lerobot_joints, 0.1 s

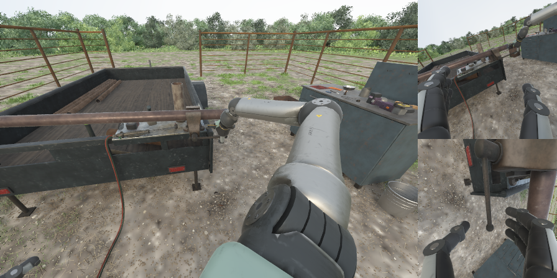R joints 26 101 -38 90 -47 -19 132, 498 -768 1011, 47 -48 -74, 48 -56 67, 66, tips 0 -42 145, 23 41 146, 0 41 146, -23 41 146. L joints 25 42 -14 127 -48 5 137, 509 34 1156, 35 -93 -7, -89 -31 -34, 126, tips 0 76 145, 23 -74 147, 0 -74 147, -23 -74 147. Torso joints 730. Camera 103 -76 1479, 47 -70 -53, -83 -56 0
{"right_j1.pos": 26.3, "right_j2.pos": 100.6, "right_j3.pos": -37.5, "right_j4.pos": 90.4, "right_j5.pos": -46.6, "right_j6.pos": -18.6, "right_j7.pos": 131.6, "right_grip.pos": 52, "right_thumb_x.pos": 0.0, "right_thumb_y.pos": -42.2, "right_thumb_z.pos": 144.9, "right_index_x.pos": 23.0, "right_index_y.pos": 41.0, "right_index_z.pos": 146.5, "right_middle_x.pos": 0.0, "right_middle_y.pos": 41.0, "right_middle_z.pos": 146.5, "right_ring_x.pos": -23.0, "right_ring_y.pos": 41.0, "right_ring_z.pos": 146.5, "left_j1.pos": 24.6, "left_j2.pos": 42.2, "left_j3.pos": -13.5, "left_j4.pos": 127.5, "left_j5.pos": -48.2, "left_j6.pos": 4.9, "left_j7.pos": 137.2, "left_grip.pos": 100, "left_thumb_x.pos": 0.0, "left_thumb_y.pos": 75.8, "left_thumb_z.pos": 144.9, "left_index_x.pos": 23.0, "left_index_y.pos": -74.1, "left_index_z.pos": 146.5, "left_middle_x.pos": 0.0, "left_middle_y.pos": -74.1, "left_middle_z.pos": 146.5, "left_ring_x.pos": -23.0, "left_ring_y.pos": -74.1, "left_ring_z.pos": 146.5, "t1.pos": 730.4}

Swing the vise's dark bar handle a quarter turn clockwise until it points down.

{"right_j1.pos": 26.1, "right_j2.pos": 99.9, "right_j3.pos": -37.2, "right_j4.pos": 89.3, "right_j5.pos": -46.4, "right_j6.pos": -18.5, "right_j7.pos": 130.7, "right_grip.pos": 50, "right_thumb_x.pos": 0.0, "right_thumb_y.pos": -40.4, "right_thumb_z.pos": 144.9, "right_index_x.pos": 23.0, "right_index_y.pos": 38.5, "right_index_z.pos": 146.5, "right_middle_x.pos": 0.0, "right_middle_y.pos": 38.5, "right_middle_z.pos": 146.5, "right_ring_x.pos": -23.0, "right_ring_y.pos": 38.5, "right_ring_z.pos": 146.5, "left_j1.pos": 24.7, "left_j2.pos": 42.1, "left_j3.pos": -13.6, "left_j4.pos": 127.5, "left_j5.pos": -48.2, "left_j6.pos": 4.9, "left_j7.pos": 137.2, "left_grip.pos": 100, "left_thumb_x.pos": 0.0, "left_thumb_y.pos": 75.8, "left_thumb_z.pos": 144.9, "left_index_x.pos": 23.0, "left_index_y.pos": -74.1, "left_index_z.pos": 146.5, "left_middle_x.pos": 0.0, "left_middle_y.pos": -74.1, "left_middle_z.pos": 146.5, "left_ring_x.pos": -23.0, "left_ring_y.pos": -74.1, "left_ring_z.pos": 146.5, "t1.pos": 730.4}
